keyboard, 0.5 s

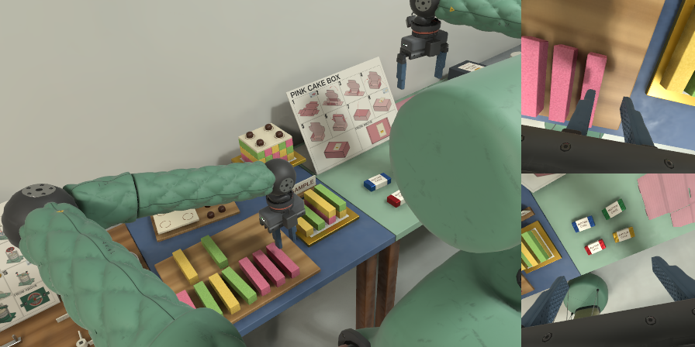R 374 499 1074, -1 100 0, 93 0 36, 110. L -32 787 800, 0 100 1, 84 0 54, 34. Camera 1642, -7 58 81, 99 12 0

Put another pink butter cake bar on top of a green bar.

R> f1 w1 L> a10 f11 s17
